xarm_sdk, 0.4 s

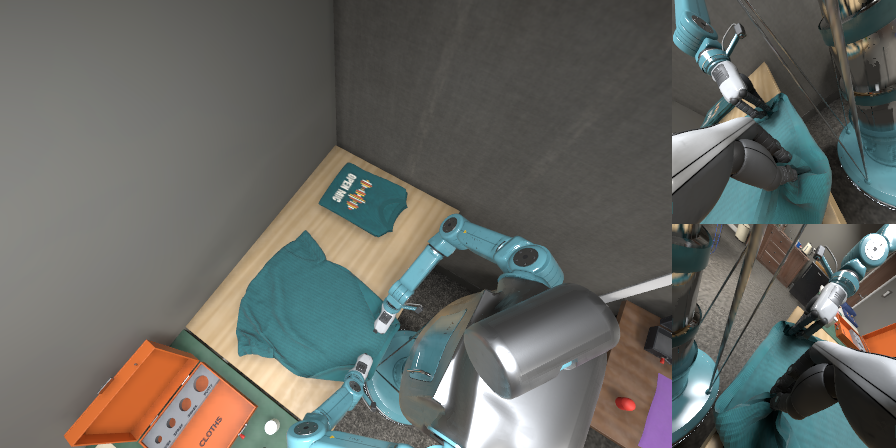R 250 -35 47, 0 -4 -100, 8 100 -4, 0, tips 13 36 125, 21 47 124, 5 51 125. L 235 132 42, -1 4 -100, -15 99 4, 0, tips 15 -40 124, 22 -51 126, 4 -45 125. Base. Camera 279 205 1385, 25 -34 -91, -83 -55 -2
right.set_servo_cartesian([250.4, -35.0, 47.5, -177.6, 0.1, 175.4])
right.set_gripper_position(0)
right.move_thumb(13.1, 35.6, 124.7)
right.move_index(21.1, 46.5, 124.4)
right.move_middle(5.3, 50.8, 125.1)
left.set_servo_cartesian([235.3, 131.8, 42.4, 177.7, 0.0, -171.4])
left.set_gripper_position(0)
left.move_thumb(14.9, -40.4, 124.5)
left.move_index(21.8, -51.4, 126.0)
left.move_middle(4.0, -45.4, 124.8)
base.move(0.0, 0.0, 0.0)

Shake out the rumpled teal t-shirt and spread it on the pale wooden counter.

right.set_servo_cartesian([253.4, -19.3, 24.4, -175.0, 0.3, 179.4])
right.move_thumb(20.9, 78.5, 100.2)
right.move_index(17.7, 20.6, 108.8)
right.move_middle(4.9, 36.6, 117.1)
left.set_servo_cartesian([238.8, 120.4, 26.9, 175.0, -0.1, -176.0])
left.move_thumb(21.4, -81.6, 99.4)
left.move_index(17.9, -21.8, 109.2)
left.move_middle(5.5, -33.3, 116.6)
base.move(-0.1, 0.1, 0.0)
